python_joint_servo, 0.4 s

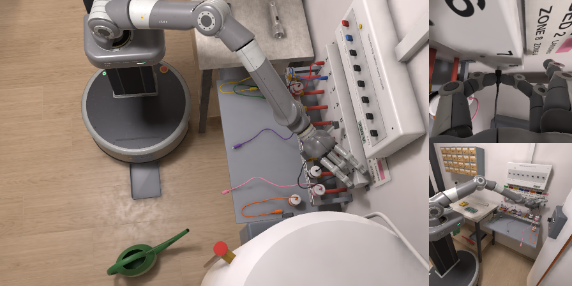R joints -75 65 -41 63 1 -11 57, 672 746 261, 72 63 -30, 38 0 92, 5, tips 0 -20 159, 30 96 176, 0 9 161, -30 96 176. Torso joints 736. Base. Camera 955 191 1597, -30 9 -95, 11 99 6
arm.servo_j([-1.300, 1.131, -0.716, 1.103, 0.025, -0.192, 0.994])
arm.gripper.move(0.005)
arm.move_thumb(0.000, -0.020, 0.159)
arm.move_index(0.030, 0.096, 0.176)
arm.move_middle(0.000, 0.009, 0.161)
arm.move_ring(-0.030, 0.096, 0.176)
torso.move(0.736)
base.move(0.000, 0.000, 0.000)

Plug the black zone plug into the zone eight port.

arm.servo_j([-1.302, 1.135, -0.719, 1.095, 0.027, -0.189, 0.994])
arm.gripper.move(0.000)
arm.move_thumb(0.000, 0.001, 0.146)
arm.move_middle(0.000, -0.021, 0.139)
